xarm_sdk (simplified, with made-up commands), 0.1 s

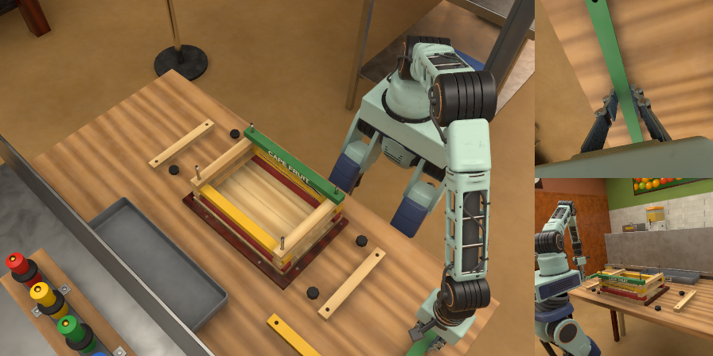R 444 371 25, 0 0 -100, -1 -100 0, 27. Base. Camera 940 347 1154, -42 -40 -81, -68 73 -1
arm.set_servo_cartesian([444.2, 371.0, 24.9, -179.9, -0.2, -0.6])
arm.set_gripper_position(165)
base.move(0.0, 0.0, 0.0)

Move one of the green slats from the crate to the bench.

arm.set_gripper_position(320)
base.move(-0.1, 0.0, 0.0)
